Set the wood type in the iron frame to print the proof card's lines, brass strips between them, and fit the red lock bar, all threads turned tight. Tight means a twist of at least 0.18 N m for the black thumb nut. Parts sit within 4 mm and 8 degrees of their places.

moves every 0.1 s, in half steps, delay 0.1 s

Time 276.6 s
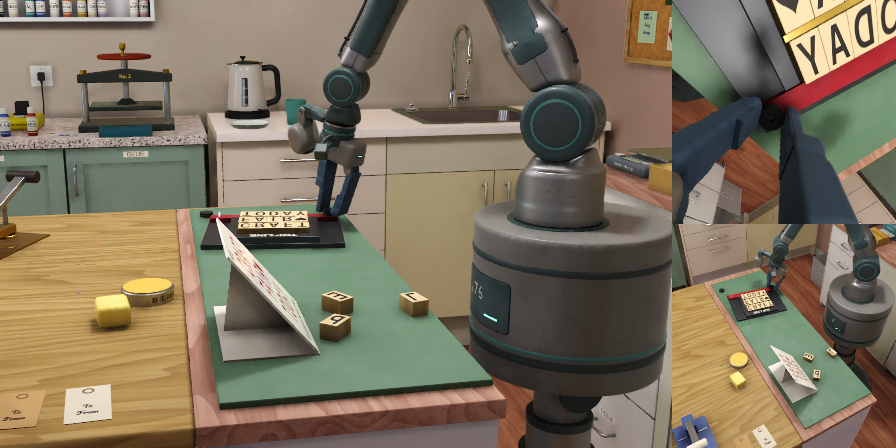C514 R494601664485598514429479568026e552459632

R502496503500536500500
R502496503500536500500
R502496503500536500500
R504496502500536500500
R504496502498536501500
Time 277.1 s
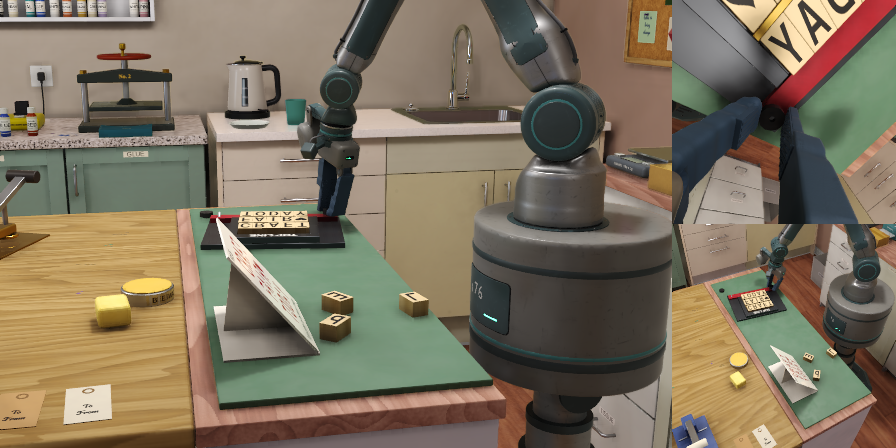C514 R495601665490598519455479587026e550459631

R504496502498536501500
R504496502500532500500
R504496502500526500500
R501496502500516500500
R501496502
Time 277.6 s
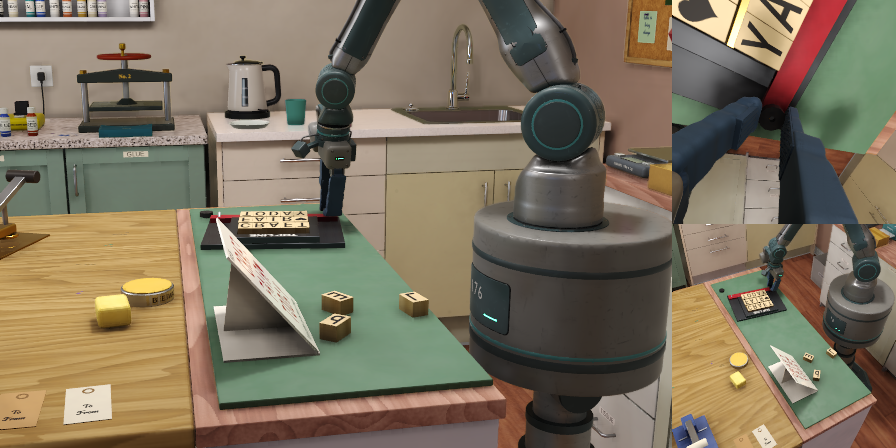C514 R495601665495598520478479595026e549460630

hold
hold
R502498499
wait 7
R502498499500500500510
R502498499500500500508
hold
hold
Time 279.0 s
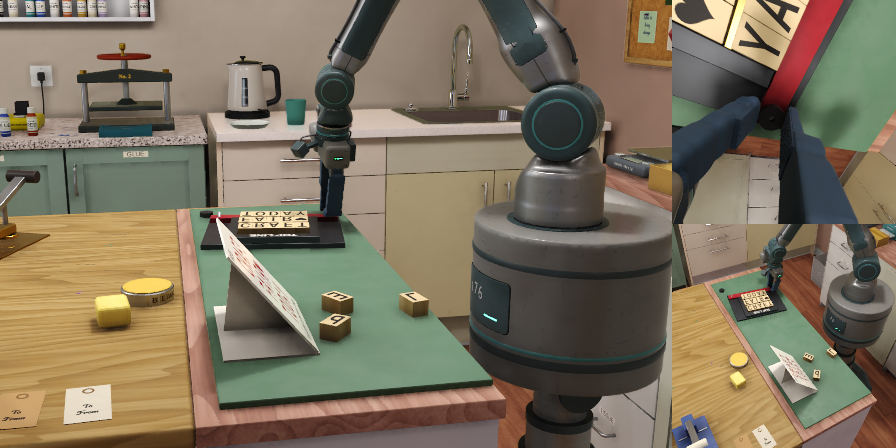C514 R495601665495598520478479595034e549460630

R503496498500498500500
R501494502500490500500
R497492502500474500500
R493494500500446500500
R491498494500422500500
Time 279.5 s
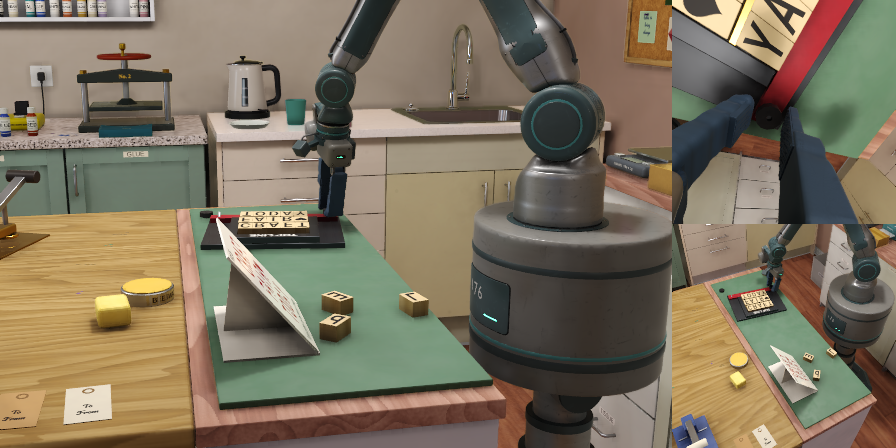C514 R494600666491598519458480589034e550459631

R491498492501418502500
R493496490501422502500
R494496489501424502500
R497498490500424500500
R502498489500422500500
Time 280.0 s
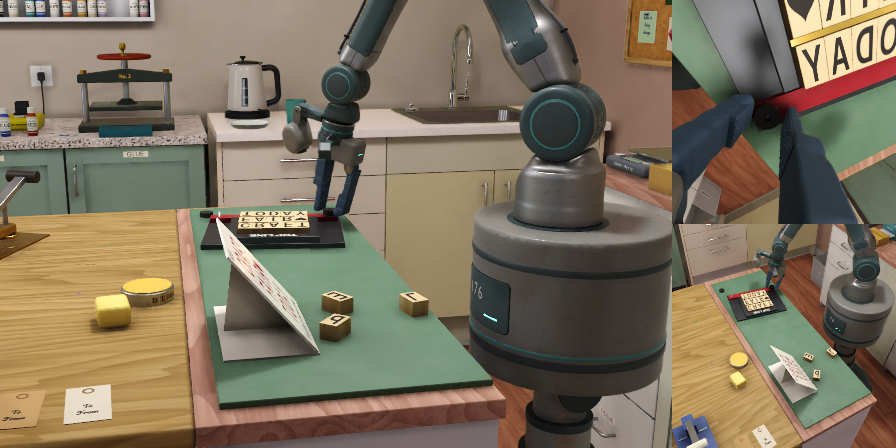C514 R492601664481598508410479539034e552459633

R500498487500424500487
R502498489500442500500
R504500492500462500500
R500496497500482503500
R497496500501494502493
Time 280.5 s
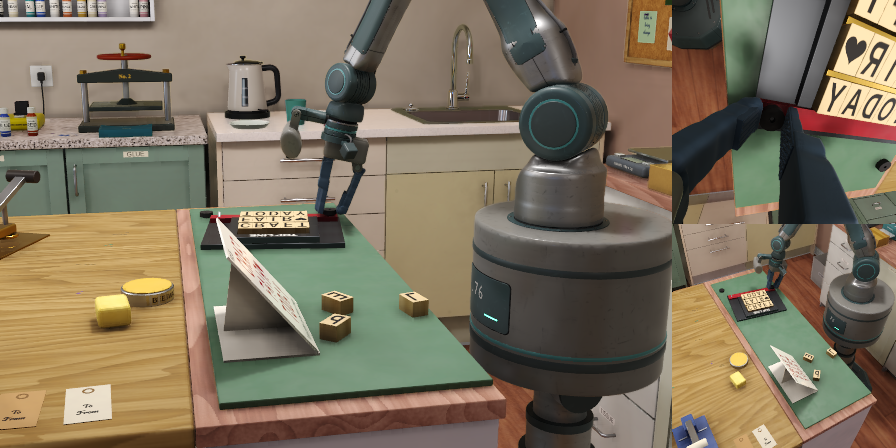C514 R493601661479598498402479496025e553459635

hold
hold
hold
hold
R497496502500512500500
R498496504500526500500
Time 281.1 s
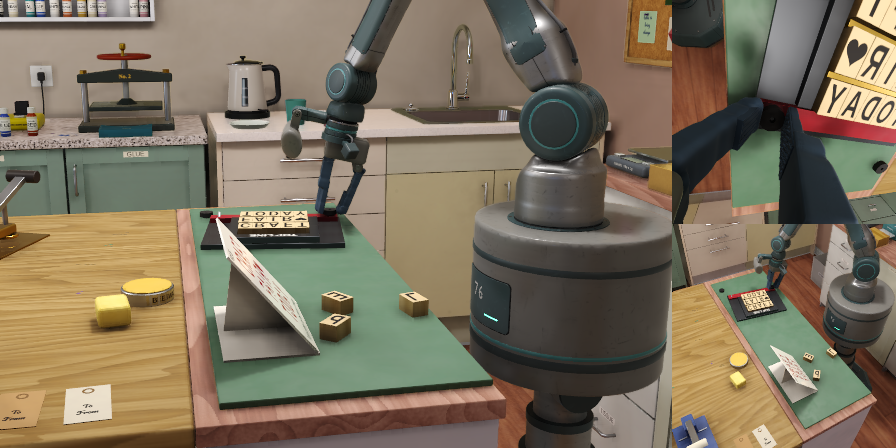C514 R493601661479598499402479499024e553459635

R498496504501534502500
R499496506501536502500
R499496506500536500500
R499496506500536500500
R499496506501536502500
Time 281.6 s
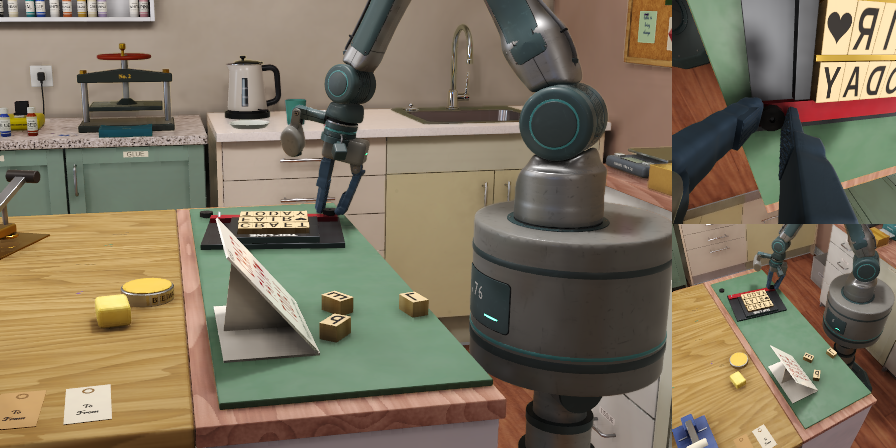C514 R493601663480598506407480530024e552459633

R499496506501536502500
R499496506501536502500
R502496506501536502500
R502496506500536500500
R502496506500536500500
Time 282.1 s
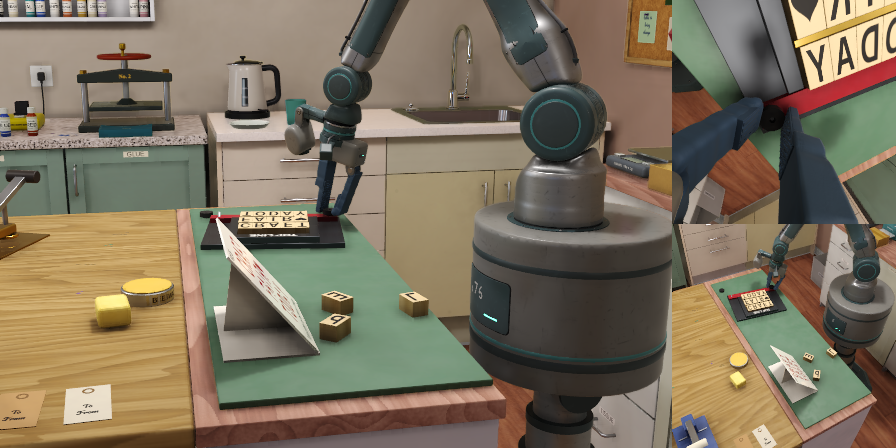C514 R493601664483598512421480558024e552459632

R502496506501536502500
R502496506501536502500
R504496505500536500500
R504496505500534500500
R504496505500534500500
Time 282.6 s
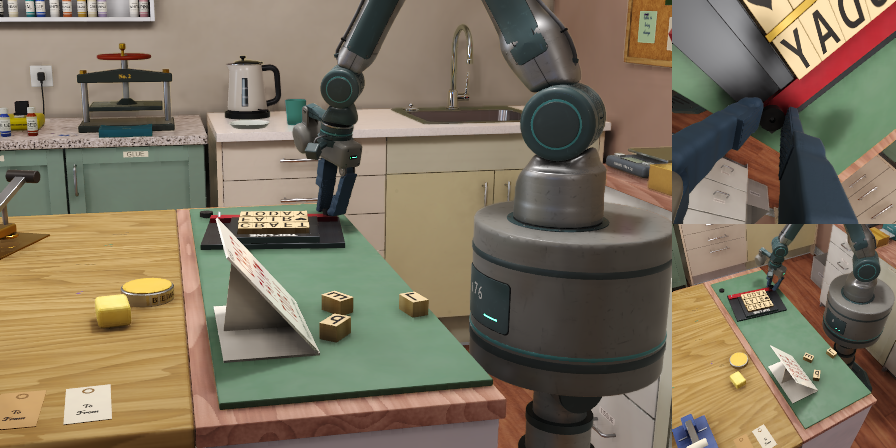C514 R494601664488598517444480580024e551459631

R504496505501536502500
R505496504501536502500
R505496504500536500500
R505496504500532500500
R505496504500526500500
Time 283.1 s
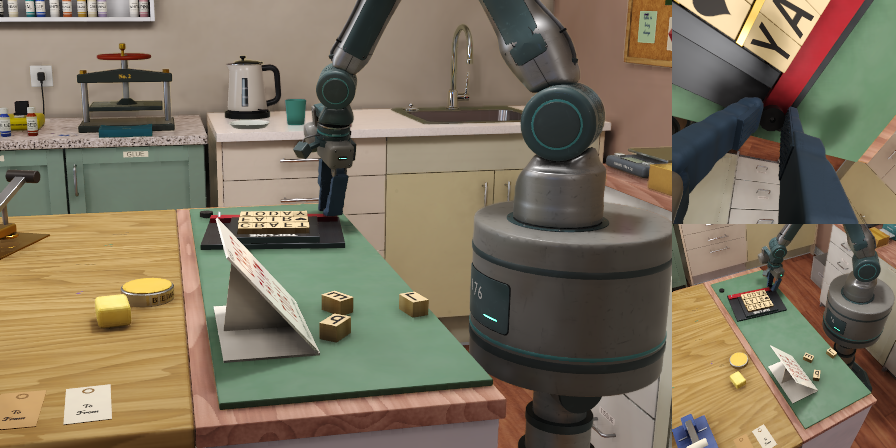C514 R495601665494598520471479594024e549460630

R504496502500516500500
R502496503
hold
hold
R502498499
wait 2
